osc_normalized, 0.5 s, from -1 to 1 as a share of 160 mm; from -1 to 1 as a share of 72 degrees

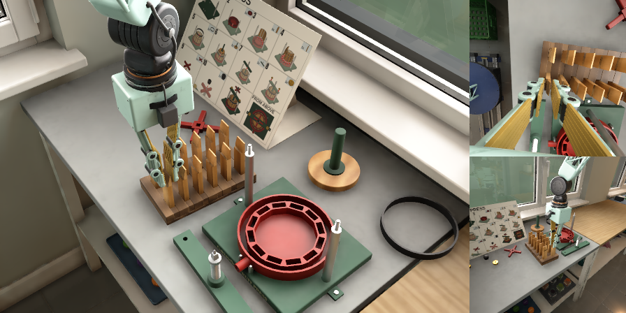R 670 260 124, 0 0 -100, 99 -12 0, 16. Base. Camera 319 -409 906, 44 55 -71, 78 -63 -1

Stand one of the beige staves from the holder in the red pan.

[0.002, -0.001, -0.132, -0.001, 0.003, 0.000, 1.00, 0.000, 0.000, 0.000]
